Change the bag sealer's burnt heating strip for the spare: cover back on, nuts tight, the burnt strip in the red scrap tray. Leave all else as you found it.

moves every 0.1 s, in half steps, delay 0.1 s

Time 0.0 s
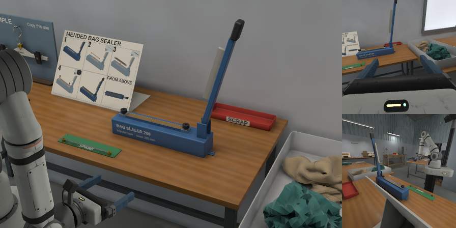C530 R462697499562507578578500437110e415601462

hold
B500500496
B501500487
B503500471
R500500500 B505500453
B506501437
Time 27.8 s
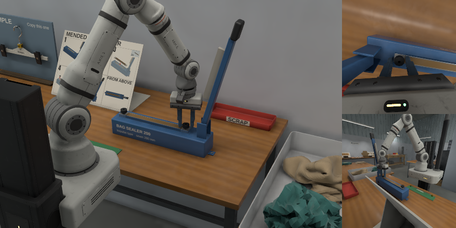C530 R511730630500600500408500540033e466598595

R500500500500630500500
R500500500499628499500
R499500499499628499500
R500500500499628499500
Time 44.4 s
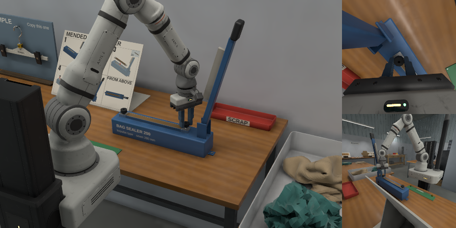C530 R511729630500600499416500446026e465598595

hold
hold
R493476499
R481456494
R454458468
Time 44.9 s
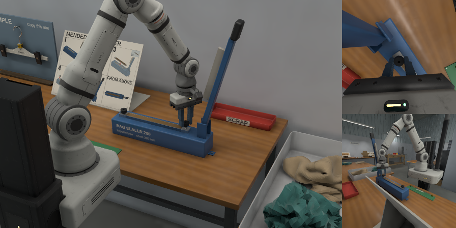C530 R509725630500600500416500446026e462595593

R427486440
R421520429
R430548435
R458580460
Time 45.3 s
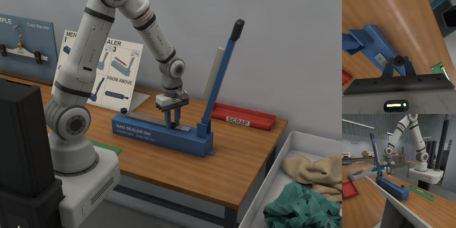C530 R497725619500600500416500446026e455590588

R482598484
R497598497
R500582500
R499560499
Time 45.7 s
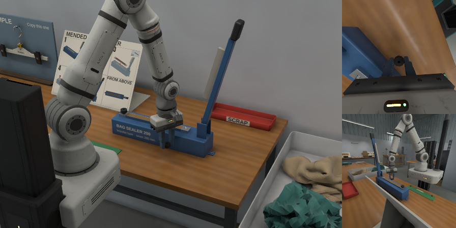C530 R493746615500600499416499446026e468600596

R500542500
R500524500
hold
hold
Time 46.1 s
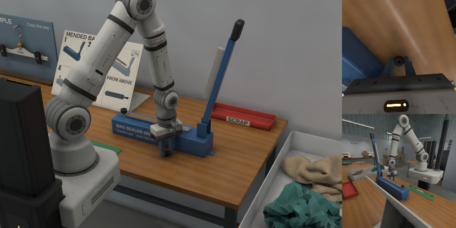C530 R493751615500600499416500446026e472604599

R500502500500500500516
hold
hold
hold
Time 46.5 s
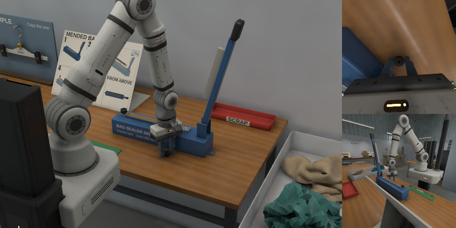C530 R493752615500600499416500446040e472604599

hold
hold
R500494500500502500500
R490470505500514500500
R479438511500530500500
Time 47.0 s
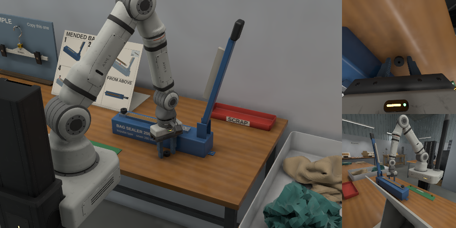C530 R493751615500600499415500447042e471603599

R469406518500546500500
R463392523500558500500
R453398538500572500500
R442418553499586499500
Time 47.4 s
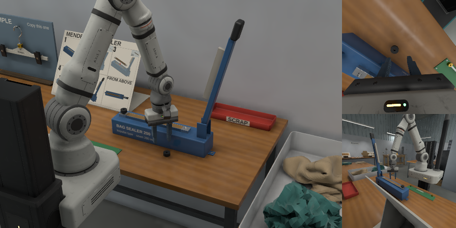C530 R488735618500600500404500473042e457593592

R436446569499594499500
R435470576500596500500
R436484580500596500500
R435488582500596500500
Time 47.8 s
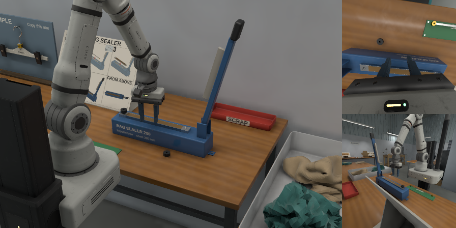C530 R474722632501600500409501541042e441587591

R434488583500596500500
R434490583500596500500
R436492583500596500500
R439500577501594499500
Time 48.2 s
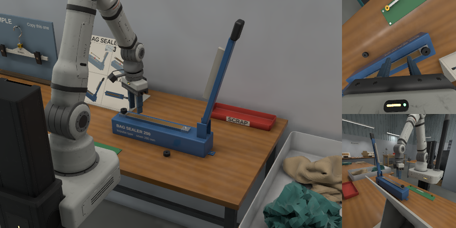C530 R460720649501600499454501589042e436588598

R451526561501584499500
R468552544503570500500
R484560526501550501500
R492550514501532501500
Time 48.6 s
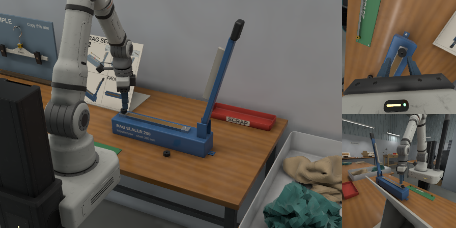C530 R452724659501600499503501600042e434592606

R496528504
hold
R500500500500500500500
hold
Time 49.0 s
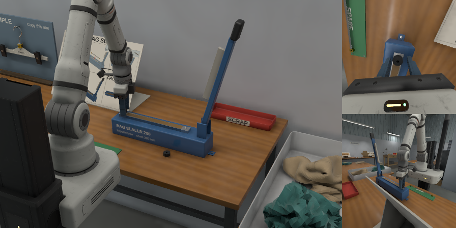C530 R451731661500600499517501599042e436595612

hold
R497500497
R493498496
hold
hold
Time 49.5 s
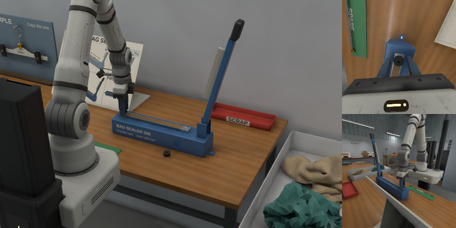C530 R450731660500600500517500599042e435595611

hold
R500500500500500500475
hold
hold
hold
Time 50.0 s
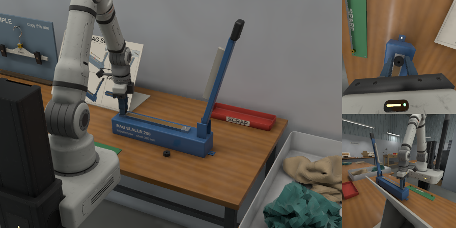C530 R450731660500600499517501599026e435595611

hold
hold
R500500500501492499500
R500500500501452501490
R500500500501408501500
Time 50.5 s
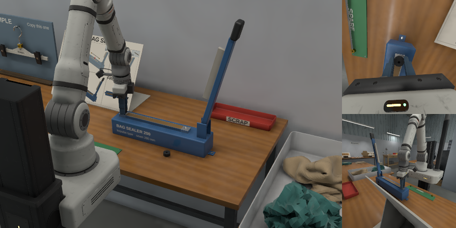C530 R450731660500600500513500599025e435595611

R501500499501382501500
R501500499500376500500
R500500500499374501500
R501500501499374501500
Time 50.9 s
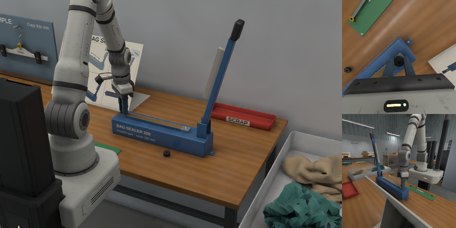C530 R450731660500600500437500578024e435595611

R501500501499374501500
R501500501500374503500
R500500500500374503500
R500500500500374503500
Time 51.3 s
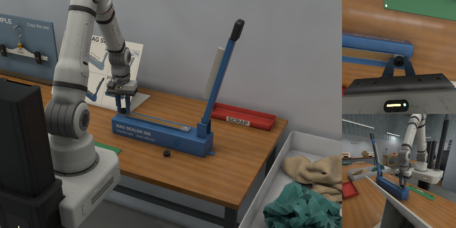C530 R450731660500600500401500513024e435595611

R500500500500376503500
R500500500500376503500
R500500500500374503500
R500500500500374503500
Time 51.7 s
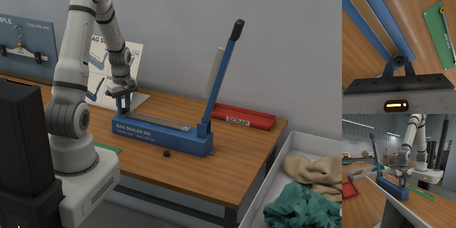C530 R450731660501600500426501433024e435595611

R500500500499374501500
R500500500499376501500
R500500500497374503500
R499500499497374503500
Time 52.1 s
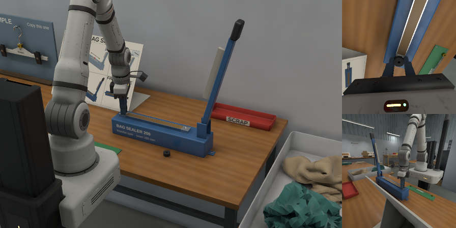C530 R450730660501600501515501401024e435595611

R499500499497374503500
R499500499499384501500
R499500499499424501500
R499500499499468501500
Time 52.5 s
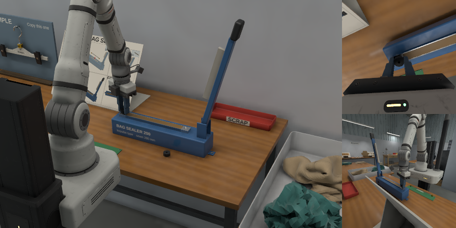C530 R450730661500600501583500444024e435595611

hold
hold
R499500499497500500510
R499500499497510500509
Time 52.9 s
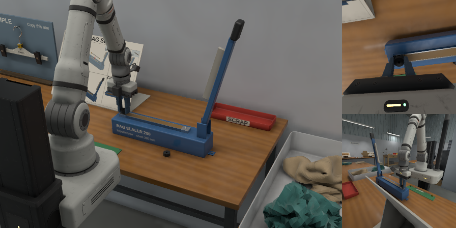C530 R450730661500600501586500449024e435595611

R499500499499550499500
R500500500500594500500
R500500500500622500500
R501500501500628500500
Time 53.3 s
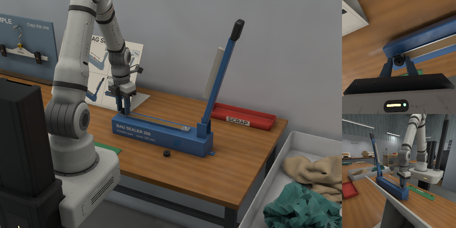C530 R450731660500600500557500418033e435595611

R501500501500630497500
R500500500500630497500
R499500499499630499500
R500500500500628500500
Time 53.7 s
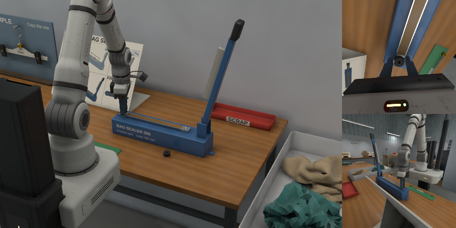C530 R450731660500600500471500404033e435595611

R500500500501628499500
R500500500500630497500
R500498500499630499500
R500500500500628500500
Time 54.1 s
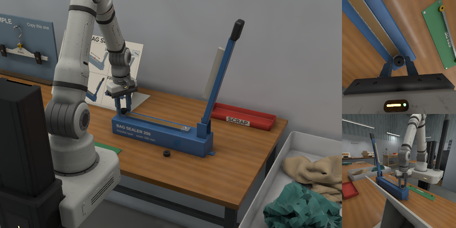C530 R450731660501600500407501463033e435595611

R501500499500628500500
R500500500501630499500
R500498500500630497500
R500500500500628500500
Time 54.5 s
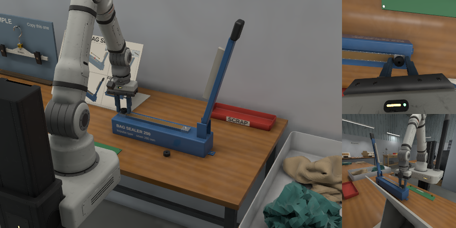C530 R450731661500600500413500549033e435595611

R500500500500628500500
R500500500500630500500
R500498500500630497500
R500498500500630497500
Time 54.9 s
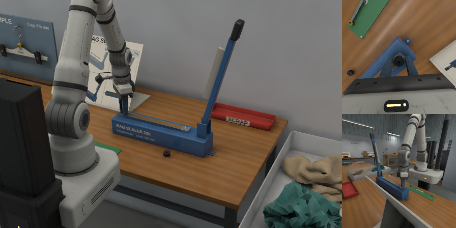C530 R450731661500600500484500599033e435595611

R500500500501628499500
R500500500500628500500
R499500499500630500500
R500500500500630500500
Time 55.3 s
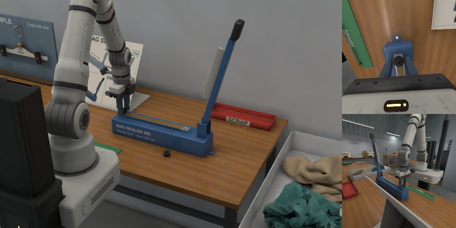C530 R450731660500600500567500574033e435595611

R500500500500628497500
R500500500500620497500
R499500499501580499500
R500500500500534500500
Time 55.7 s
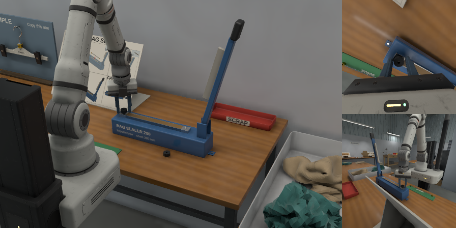C530 R450731661500600500600500506033e435595611

hold
R500500500
hold
hold
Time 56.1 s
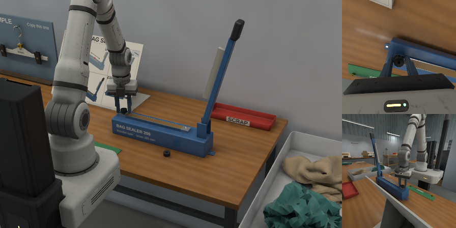C530 R450731660500600500600500491033e435595611

R500498500500500500484
hold
hold
hold
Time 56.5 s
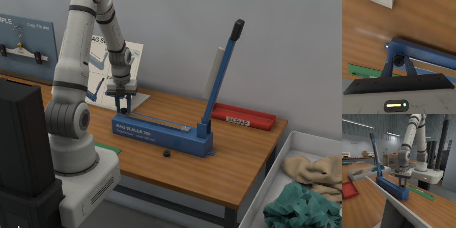C530 R450731660500600500600500491027e435595611

R500500500500492500500
R500500500500450500500
R500500500501404501500
R500500500501376501500
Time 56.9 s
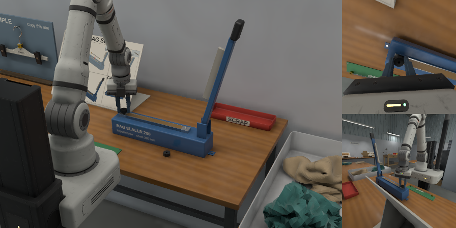C530 R450731660500600500599500513026e435595611

R500500500500372503500
R500500500499370501500
R500500500499370501500
R500500500499370501500
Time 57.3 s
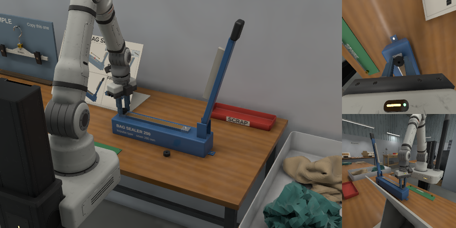C530 R450731660501600501552499585026e435595611

R500498500499372501500
R500498500497372503500
R500498500497370503500
R500498500499370501500
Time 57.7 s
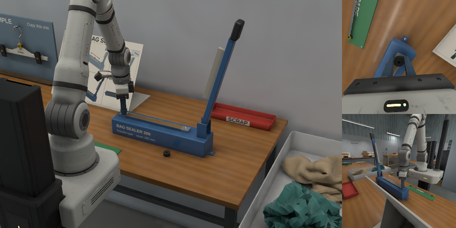C530 R450731660500600500466500594026e435595611

R500498500499370501500
R500498500499372501500
R500498500499372501500
R500498500501370501500
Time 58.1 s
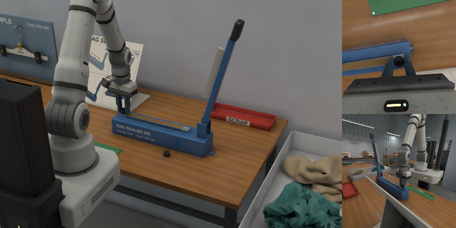C530 R450731660500600500405500532026e435595611

R500498500500370503500
R500498500500370503500
R500498500500370503500
R500498500500370503500
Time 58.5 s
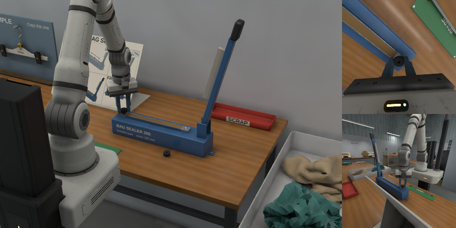C530 R450730660500600500416500446026e435595611

R500498500500372503500
R500498500499372501500
R500498500499372501500
R500498500499370501500
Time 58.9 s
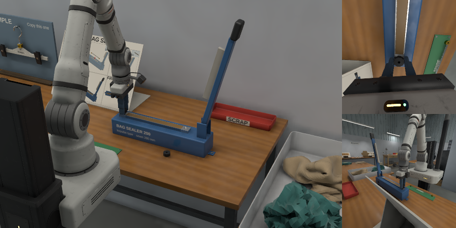C530 R450730660500600500490500401026e435595611

R500498500499370501500
R500496500499370501500
R500496500499378501500
R500496500499420501500
